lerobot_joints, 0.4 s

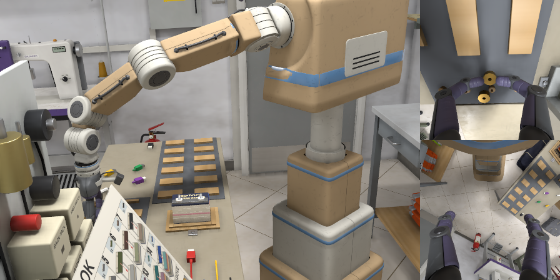R joints 149 -16 -129 51 64 106 -156, 283 30 528, 0 0 -100, 0 100 0, 126, tips 0 -74 146, 0 74 147. L joints 56 80 -106 45 -47 28 32, 168 734 11, 0 0 -100, -82 57 0, 19, tips 0 18 130, 0 -18 131. Torso joints 613. Base. Camera -804 1058 623, 75 -55 -38, -61 -79 -6
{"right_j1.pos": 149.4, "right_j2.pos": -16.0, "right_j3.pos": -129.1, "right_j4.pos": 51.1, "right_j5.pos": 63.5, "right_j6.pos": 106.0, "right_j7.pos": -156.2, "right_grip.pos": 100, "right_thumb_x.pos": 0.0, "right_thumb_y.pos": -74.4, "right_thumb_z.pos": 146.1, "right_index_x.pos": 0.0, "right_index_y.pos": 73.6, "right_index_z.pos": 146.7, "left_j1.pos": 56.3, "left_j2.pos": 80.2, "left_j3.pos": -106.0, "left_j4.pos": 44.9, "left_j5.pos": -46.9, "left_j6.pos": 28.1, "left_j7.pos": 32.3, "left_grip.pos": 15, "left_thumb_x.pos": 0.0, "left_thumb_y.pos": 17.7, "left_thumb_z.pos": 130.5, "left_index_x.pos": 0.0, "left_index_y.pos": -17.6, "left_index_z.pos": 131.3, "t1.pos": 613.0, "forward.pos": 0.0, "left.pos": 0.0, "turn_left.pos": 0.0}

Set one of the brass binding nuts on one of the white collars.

{"right_j1.pos": 149.4, "right_j2.pos": -16.0, "right_j3.pos": -129.1, "right_j4.pos": 51.1, "right_j5.pos": 63.5, "right_j6.pos": 106.0, "right_j7.pos": -156.2, "right_grip.pos": 100, "right_thumb_x.pos": 0.0, "right_thumb_y.pos": -74.4, "right_thumb_z.pos": 146.1, "right_index_x.pos": 0.0, "right_index_y.pos": 73.6, "right_index_z.pos": 146.8, "left_j1.pos": 56.2, "left_j2.pos": 80.0, "left_j3.pos": -106.1, "left_j4.pos": 44.7, "left_j5.pos": -46.8, "left_j6.pos": 28.2, "left_j7.pos": 32.4, "left_grip.pos": 3, "left_thumb_x.pos": 0.0, "left_thumb_y.pos": 14.7, "left_thumb_z.pos": 127.8, "left_index_x.pos": 0.0, "left_index_y.pos": -10.5, "left_index_z.pos": 128.2, "t1.pos": 613.0, "forward.pos": 0.0, "left.pos": 0.0, "turn_left.pos": 0.0}
